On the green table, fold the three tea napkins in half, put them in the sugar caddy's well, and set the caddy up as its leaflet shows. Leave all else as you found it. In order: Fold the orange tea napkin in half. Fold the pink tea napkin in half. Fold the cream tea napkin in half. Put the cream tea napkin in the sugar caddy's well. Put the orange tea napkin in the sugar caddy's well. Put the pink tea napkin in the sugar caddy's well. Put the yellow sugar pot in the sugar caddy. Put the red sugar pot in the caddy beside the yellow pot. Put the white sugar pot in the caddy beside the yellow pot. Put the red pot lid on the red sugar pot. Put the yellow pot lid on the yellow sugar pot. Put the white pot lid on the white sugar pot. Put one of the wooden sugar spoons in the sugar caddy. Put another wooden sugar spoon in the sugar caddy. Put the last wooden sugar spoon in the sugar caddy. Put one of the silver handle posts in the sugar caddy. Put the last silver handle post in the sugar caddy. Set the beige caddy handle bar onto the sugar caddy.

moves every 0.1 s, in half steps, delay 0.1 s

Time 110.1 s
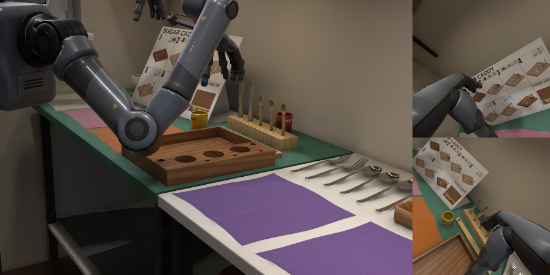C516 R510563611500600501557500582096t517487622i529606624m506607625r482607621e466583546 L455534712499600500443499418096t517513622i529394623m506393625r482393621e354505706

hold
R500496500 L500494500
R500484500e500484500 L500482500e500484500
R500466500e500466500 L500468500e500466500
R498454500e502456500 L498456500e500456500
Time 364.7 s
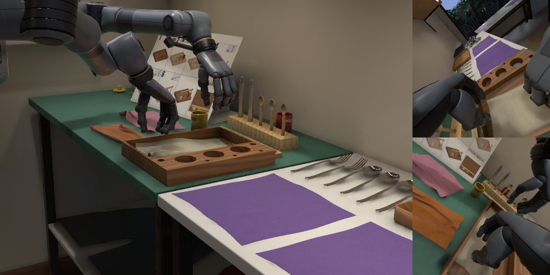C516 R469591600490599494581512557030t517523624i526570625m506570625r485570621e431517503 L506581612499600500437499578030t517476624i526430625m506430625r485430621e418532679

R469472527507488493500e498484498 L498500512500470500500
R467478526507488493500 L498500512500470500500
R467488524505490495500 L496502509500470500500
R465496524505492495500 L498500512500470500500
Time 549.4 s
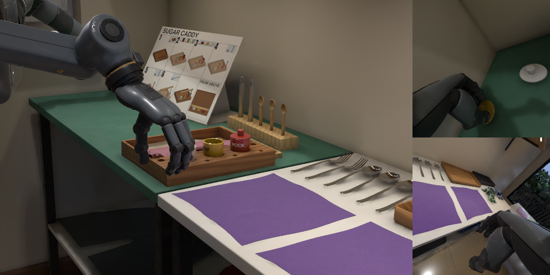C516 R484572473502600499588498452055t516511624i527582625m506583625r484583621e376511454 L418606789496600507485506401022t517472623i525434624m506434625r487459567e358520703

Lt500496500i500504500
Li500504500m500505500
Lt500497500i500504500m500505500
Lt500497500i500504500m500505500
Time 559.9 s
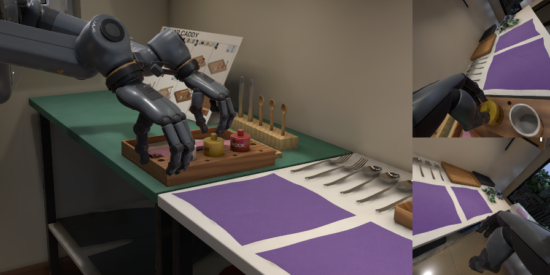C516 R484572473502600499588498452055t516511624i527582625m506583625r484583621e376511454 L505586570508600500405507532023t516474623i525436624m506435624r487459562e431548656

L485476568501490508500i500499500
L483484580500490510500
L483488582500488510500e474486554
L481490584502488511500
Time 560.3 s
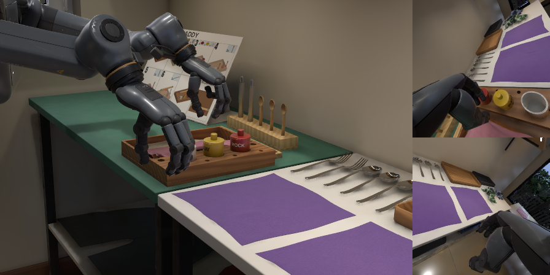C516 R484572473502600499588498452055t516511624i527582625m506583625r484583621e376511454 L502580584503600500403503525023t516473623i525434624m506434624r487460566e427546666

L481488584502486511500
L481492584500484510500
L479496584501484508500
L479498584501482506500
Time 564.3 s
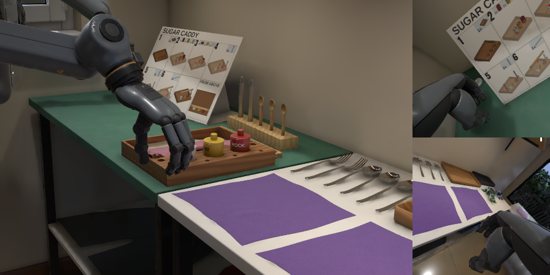C516 R484572473502600499588498452055t516511624i527582625m506583625r484583621e376512454 L425581753491599490429487431023t516473623i525434624m506434624r487460566e349489692

L518518579507514493500
L522520577507516493500
L527522572508518491500
L538524560510518490500
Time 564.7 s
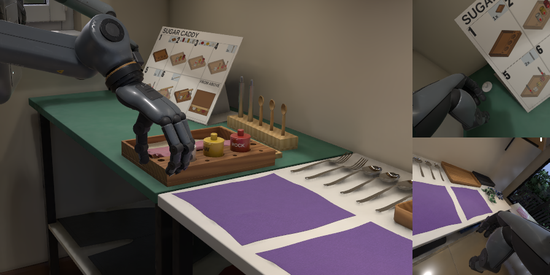C516 R484572473502600499588498452055t516511624i527582625m506583625r484583621e376512454 L428585770495600494422493438023t516473623i525434624m506434624r487460566e354502699

L550526548510520488500
L561526536511522486500
L564530526511522486500
L562534517511520486500
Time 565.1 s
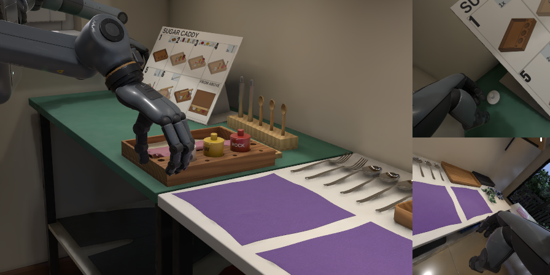C516 R484572473502600499588498452055t516511624i527582625m506583625r484583621e376512454 L439591781504600500413504450023t516473623i525434624m506434624r487460566e363518703

L555534510508516487500
L540526503506510491500
L522516500503506494500
L508504499
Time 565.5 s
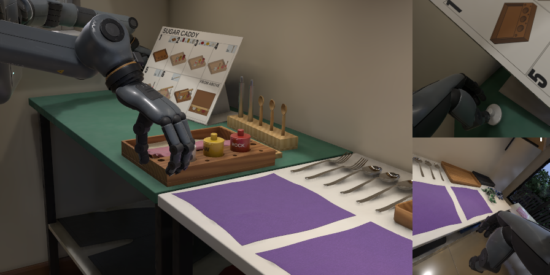C516 R484572473502600499588498452055t516511624i527582625m506583625r484583621e376512454 L451598784513599504409514462023t516473623i525434624m506434625r487460566e374531703

hold
hold
hold
L500506500
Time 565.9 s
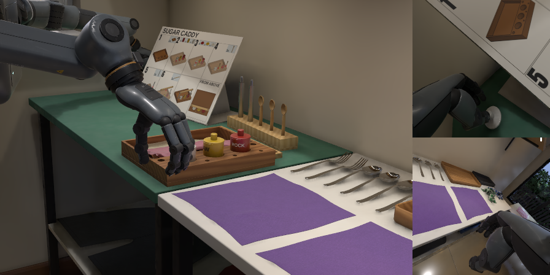C516 R484572473502600499588498452055t516511624i527582625m506583625r484583621e376512454 L452599784514599505408515463023t516473623i525434624m506434625r487460566e376532703

L500512500502502502500
L500518500501504504500
L502520500501504506500
L500520498501502506500
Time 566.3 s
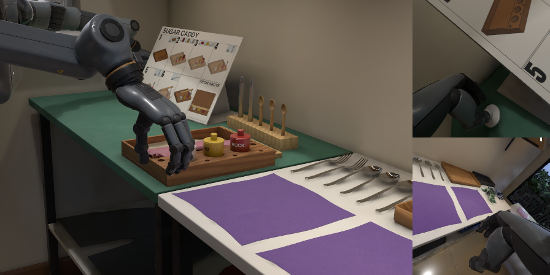C516 R484572473502600499588498452055t516511624i527582625m506583625r484583621e376512454 L452601784513599506408514464023t516473623i525434624m506434624r487460566e377533703

L500514500501502504500
L500508500
hold
hold
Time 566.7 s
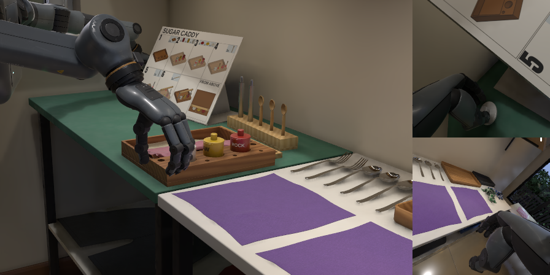C516 R484572473502600499588498452055t516511624i527582625m506583625r484583621e376512454 L452604784510599506407511466023t516473623i525434624m506434625r487460566e381535702

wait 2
L498502500
hold
L500504500
L500506500
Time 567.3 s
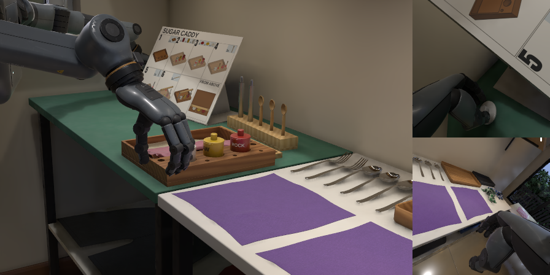C516 R484572473502600499588498452055t516511624i527582625m506583625r484583621e376512454 L452605784510599506407511466023t516473623i525434624m506434625r487460566e380536702

L500508500
L500508500
L500506500
L500500500
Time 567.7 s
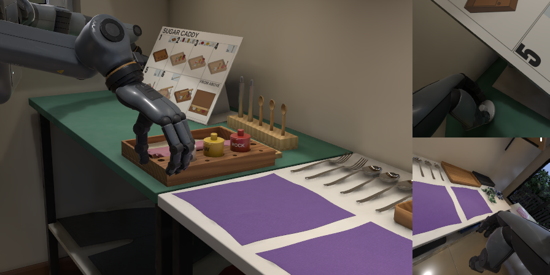C516 R484572473502600499588498452055t516511624i527582625m506583625r484583621e376512454 L452606784510599506407511466023t516473623i525434624m506434625r487460566e381537702

hold
hold
hold
Lt501500501
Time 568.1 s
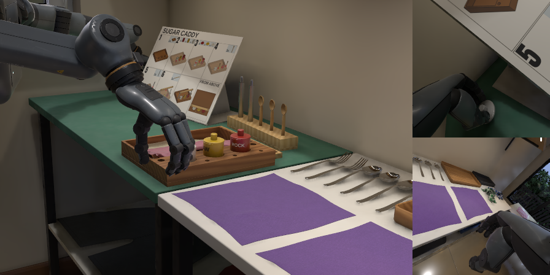C516 R484572473502600499588498452055t516511624i527582625m506583625r484583621e376512454 L452606784510599506407511466023t516473623i525434624m506434625r487460566e381537702

hold
hold
hold
Lt500499500
Lt500494500i500504500m500505500
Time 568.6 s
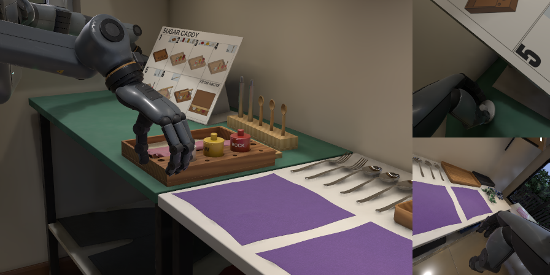C516 R484572473502600499588498452055t516511624i527582625m506583625r484583621e376512454 L452606784510599506407511466022t517472624i525434624m506434625r487460566e381537702

hold
Lt500494500i500504500m500505500
Lt500499499i500505500m500505500
Lm500505500
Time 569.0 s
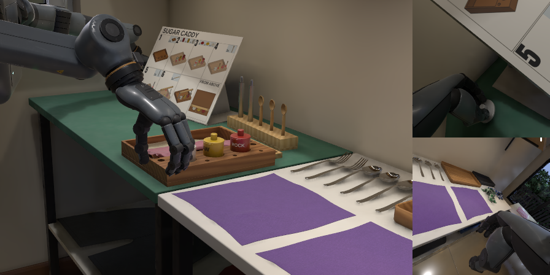C516 R484572473502600499588498452055t516511624i527582625m506583625r484583621e376512454 L452606784510599506407511466013t517467624i525438624m506438625r487460566e381537702

Li500505500m500501500
Li500505500m500499500
Lt500501500i500505500
L500500500500500502500t500499500i500501500m500501500
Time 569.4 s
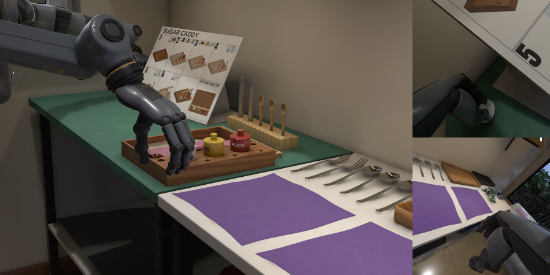C516 R484572473502600499588498452055t516511624i527582625m506583625r484583621e376512454 L452606784510599506407511466010t517468623i524443625m506440625r487460566e381537702

Lt501494499i500501499m500504499r500500499
Lt501492498i500502498m500505498r500500497
Lt501492498
Lt501492498i500504499m500505498r500500497
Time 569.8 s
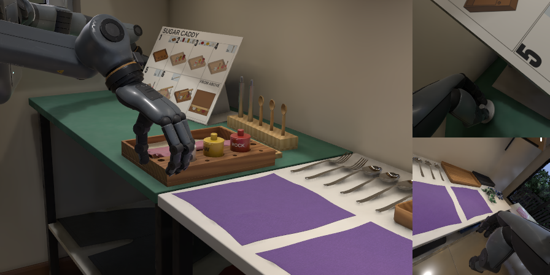C516 R484572473502600499588498452055t516511624i527582625m506583625r484583621e376512454 L452606784509599505407510466008t517467623i524444624m506441625r487460565e382537701

Lt501491498m500505498r500500497
Li500504499r500500497
Lt500490497i500505498m500506497r500500497
Lt500489497i500506498m500507497r500500497
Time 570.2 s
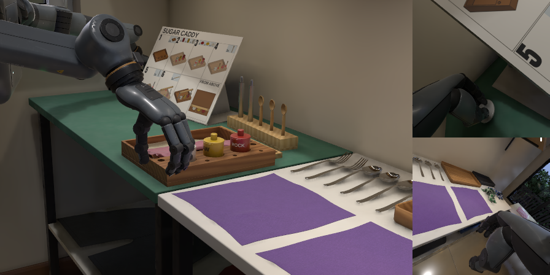C516 R484572473502600499588498452055t516511624i527582625m506583625r484583621e376512454 L452606784509599506407510466007t517466623i524445624m506442625r487460561e382537701

hold
Lt501488496r500499498
L500492500m500508497
L498478500r500499499
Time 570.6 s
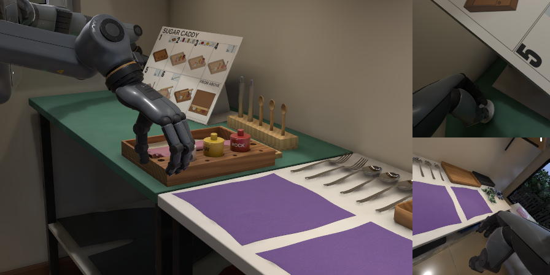C516 R484572473502600499588498452055t516511624i527582625m506583625r484583621e376512454 L452606784509599505407510466006t517466623i524446624m506442625r487459558e382537701

L489460502498498500500t501488496r500499499
L477442502498494500500r500499499
L462436499496488501500t501487496i500506498r500499499
L447440492493484505500t501486496m500509496
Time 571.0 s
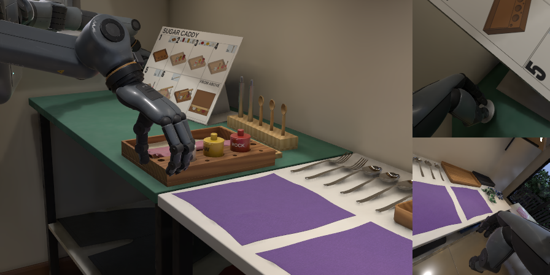C516 R484572473502600499588498452055t516511624i527582625m506583625r484583621e376512454 L450599784509599505407510464006t517466623i524446624m506442625r487458557e376531703

L440452485492480509500t501486495
L437462478492478511500
L439468468492478513500
L444472459492478513500
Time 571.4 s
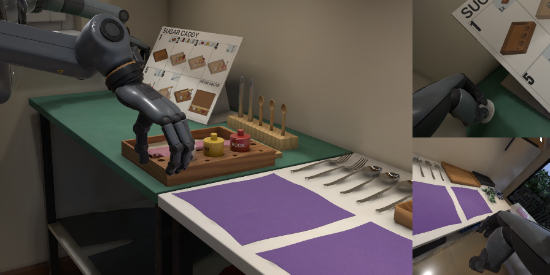C516 R484572473502600499588498452055t516511624i527582625m506583625r484583621e376512454 L437588781503600501413503450006t517466623i524446624m506442625r486457556e361516703

L453476447492480511500
L462480432492482509500
L467482423492482509500
L472484418490482508500
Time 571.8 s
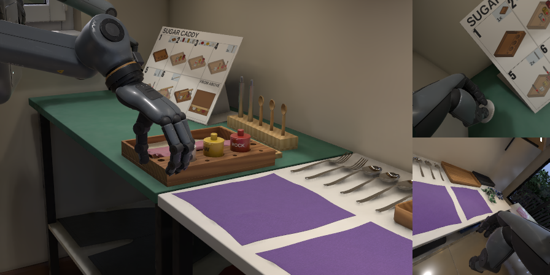C516 R484572473502600499588498452055t516511624i527582625m506583625r484583621e376512454 L427582770495600496422494438006t517466623i524446624m506442625r486457556e352499697

L485486416492486509500e482446464
L501488417493490507500
L521492420
L537496421
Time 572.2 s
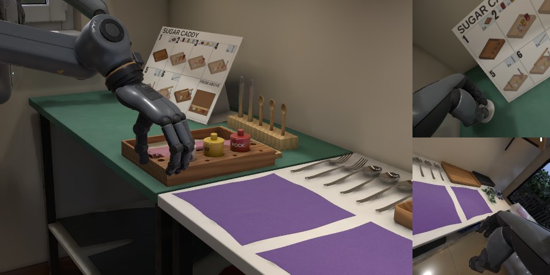C516 R484572473502600499588498452055t516511624i527582625m506583625r484583621e376512454 L423579752490599490430486430006t517466623i524446624m506442625r486457556e349486689

L545498423498500502500
L547498423497500504500
L547496421498502502500
L545498421498502502500
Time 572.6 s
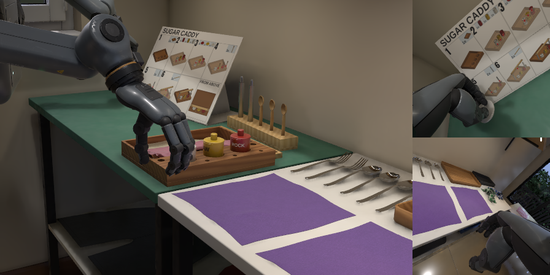C516 R484572473502600499588498452055t516511624i527582625m506583625r484583621e376512454 L432578735489599489431484430006t517466623i524446624m506442625r486457556e350482687

L545498423498502502500
L547498423498504500500
L549498424498508500500
L549498424498512500500
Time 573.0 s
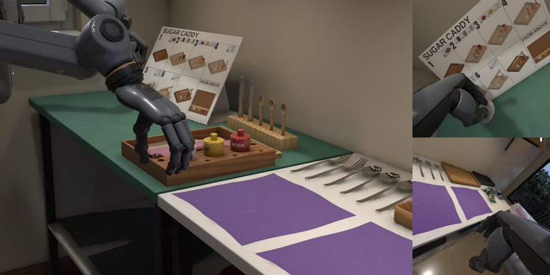C516 R484572473502600499588498452055t516511624i527582625m506583625r484583621e376512454 L442578718488599488429483431006t517466623i524446624m506442625r486457556e351484688

L549498424498516500500
L549500424498518500500
L549500424500520500500
L549500424500520500500
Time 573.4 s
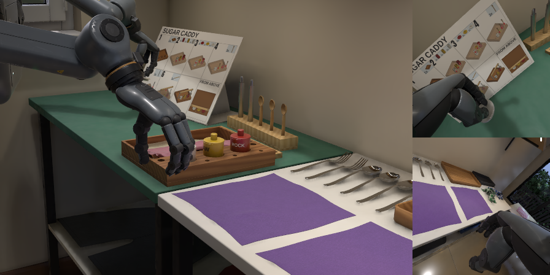C516 R484572473502600499588498452055t516511624i527582625m506583625r484583621e376512454 L453577701486598489422482440006t517466623i524446624m506442625r486457556e354494695

L549498424500518500500
L548498425500518500500
L551500424500520500500
L551500422498520500500
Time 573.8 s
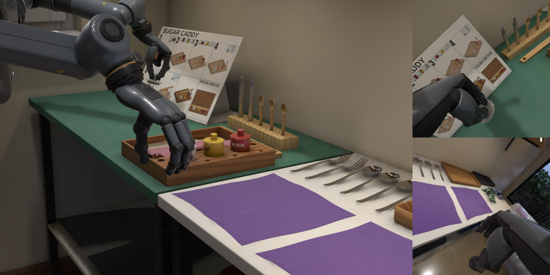C516 R484572473502600499588498452055t516511624i527582625m506583625r484583621e376512454 L463577685485598491415482451006t517466623i524446624m506442625r486457556e361518703

L549500424500518500500
L545500423500518498500
L539500420500520498500
L532500416500520498500
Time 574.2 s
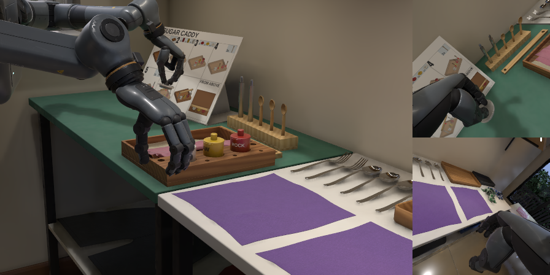C516 R484572473502600499588498452055t516511624i527582625m506583625r484583621e376512454 L474577668484598493408482464006t517466623i524446624m506442625r486457556e377534703

L522500415499520496500t500486496
L514500411499522494500
L508500410499522494500e542518481
L508498410499522494500e547514478
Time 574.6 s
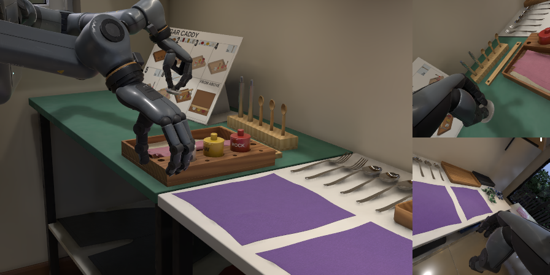C516 R484572473502600499588498452055t516511624i527582625m506583625r484583621e376512454 L479577649485599496403485479006t517466623i524446624m506442625r486457556e389541699

L510498410499520496500
L509500408499520496500
L508500410501522494500
L508500410501522494500
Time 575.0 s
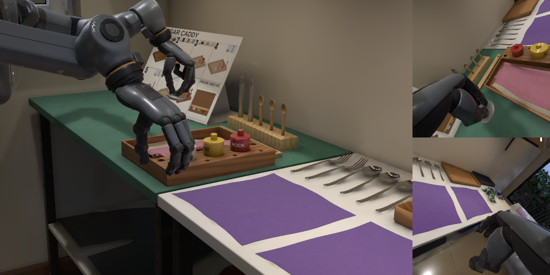C516 R484572473502600499588498452055t516511624i527582625m506583625r484583621e376512454 L482577630488599498401488494006t516466623i524446624m506442625r486457556e399545693

L510498412499522494500
L510498410499522496500
L508500410499522496500
L508500410499520494500e547502456
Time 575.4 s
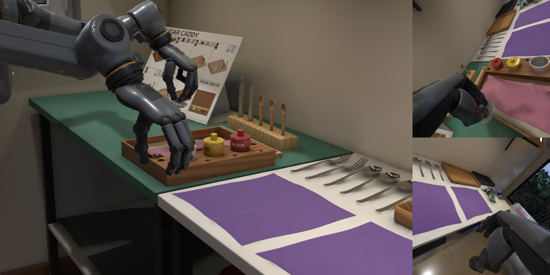C516 R484572473502600499588498452055t516511624i527582625m506583625r484583621e376512454 L484577610492600500401492511006t516466623i524446624m506442625r486457556e410548685

L508500410499520494500
L508502412499520492500
L506504412498518491500
L504506411498514489500
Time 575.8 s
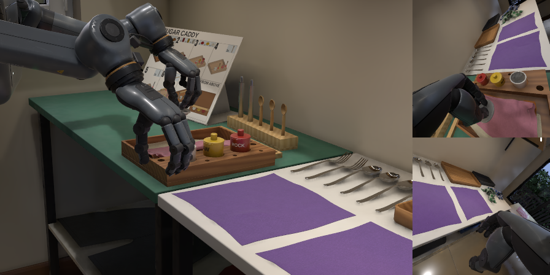C516 R484572473502600499588498452055t516511624i527582625m506583625r484583621e376512454 L486577590497600501404497526006t516466623i524446624m506442625r486457556e420549674

L502510411496512487500
L502510411496512487500
L501512417496512487500
L501518427498510489500e519504455
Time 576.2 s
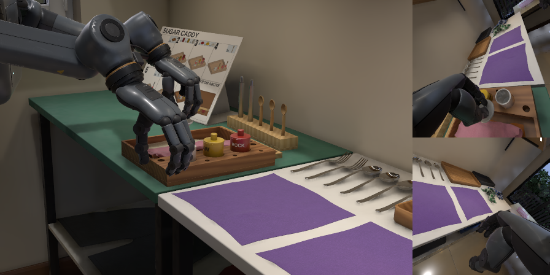C516 R484572473502600499588498452055t516511624i527582625m506583625r484583621e376512454 L487579571505600499407505536006t516466623i524446624m506442625r486457556e427552663

L501522449497506493500
L500524476499502496500
L499520494
L500508500
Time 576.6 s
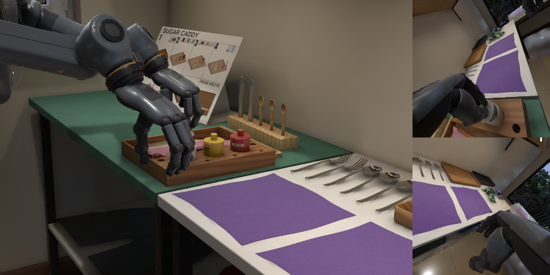C516 R484572473502600499588498452055t516511624i527582625m506583625r484583621e376511454 L488584559510599498409510541006t516466623i524446624m506442625r486457556e429553655

hold
Lt501485495i500504499
hold
hold
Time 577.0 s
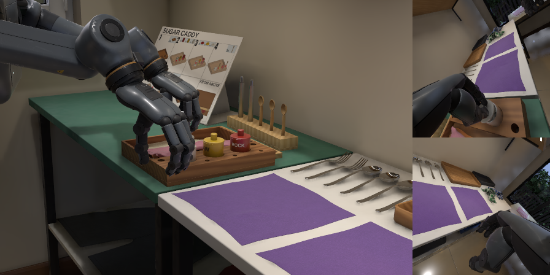C516 R484572473502600499588498452055t516511624i527582625m506583625r484583621e376511454 L488585559511599498409511540006t516466623i524446624m506442625r486457556e429554655

hold
L502500502
L502502500500500502500
L504504501
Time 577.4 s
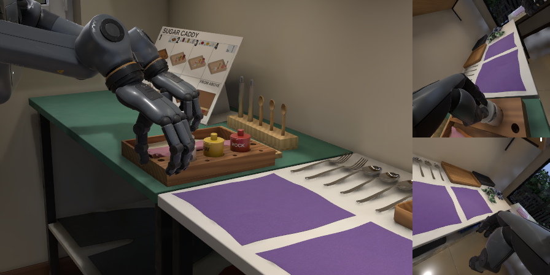C516 R484572473502600499588498452055t516511624i527582625m506583625r484583621e376511454 L488585559511599498409511540006t517466623i524446625m506442625r486457556e429554655

L504504499499500504500
L506506499
L506506499500500502500
L502508500
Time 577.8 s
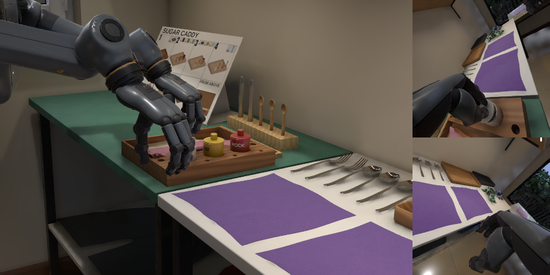C516 R484572473502600499588498452055t516511624i527582625m506583625r484583621e376511454 L489586559508600497409509540006t517466623i524446625m506442625r486457556e429554655

L500508500
L500510500
L500510500
L500510502
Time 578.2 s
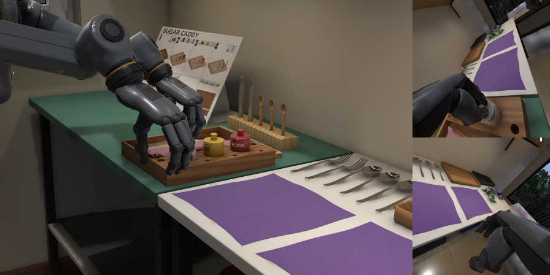C516 R484572473502600499588498452055t516511624i527582625m506583625r484583621e376511454 L489588559508600497409508540006t517466623i524446625m506442625r486457556e429555654

L500508502
L500504500
L500502500
hold
